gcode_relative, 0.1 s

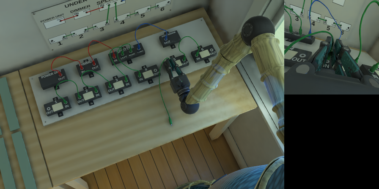R 765 -215 81, 98 -18 0, -18 -98 0, 11. Camera 224 287 1571, 30 -19 -94, -53 -85 0

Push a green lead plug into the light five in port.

G91 G1 X-0.9 Y0.5 Z-4.5 A0.0 B0.0 C0.0 S0.0
